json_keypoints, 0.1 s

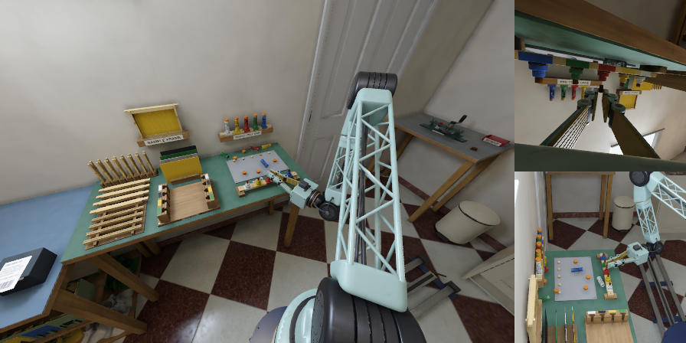R 675 -152 87, 91 42 0, -42 91 0, 11. Camera 58 179 710, 70 -28 -66, -37 -93 0
{"arm": {"points": [566.3, -202.5, 86.9, 681.4, -165.4, 87.2, 668.4, -137.7, 87.2]}}

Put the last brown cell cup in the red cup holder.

{"arm": {"points": [567.0, -201.8, 83.0, 679.9, -160.0, 83.5, 671.4, -141.9, 83.5]}}
